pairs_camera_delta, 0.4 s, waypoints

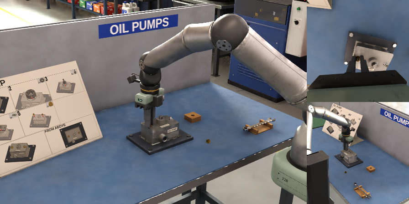R -14 74 1483, -2 92 40, 59 -31 75, 13. Base. Camera 734, 1 -92 -39

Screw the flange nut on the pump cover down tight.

position x=+1 y=+3 z=+0 rotation rx=-0.4 ry=+0.5 rz=-0.2 grip=+11 | base forward=+0 left=+0 turn_left=+0.0
